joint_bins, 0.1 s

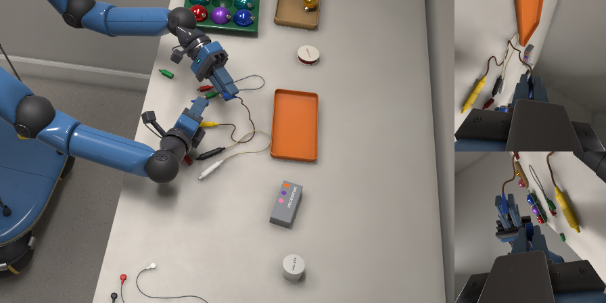R joints 9 49 45 83 -91 21, 722 -88 80, 14 98 -12, -30 -8 -95, 13. L joints -12 38 76 38 -49 66, 787 -41 96, 72 -63 -29, 35 -3 94, 12. Torso joints 467. Camera 949 -1210 1398, -8 60 -79, 97 22 7

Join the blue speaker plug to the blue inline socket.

128 131 123 129 127 128 0 128 128 128 128 128 128 0 128
